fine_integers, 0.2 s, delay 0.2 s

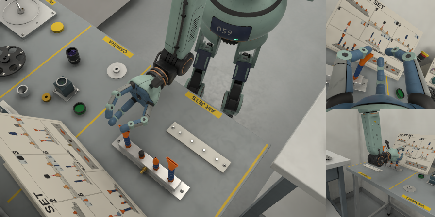R 621 -180 141, 95 -32 2, -31 -95 -2, 28, tips 0 -32 146, 18 11 147, -12 7 146. Camera 919 58 842, -46 -17 -87, -35 94 0
62136,-18010,14098,20339,-3504,20767,2839,0,-3202,14635,1806,1059,14657,-1177,687,14646

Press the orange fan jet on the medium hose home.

62120,-18048,15126,20449,-3278,20463,6104,0,-4013,14638,3279,1944,14654,-3253,1883,14646
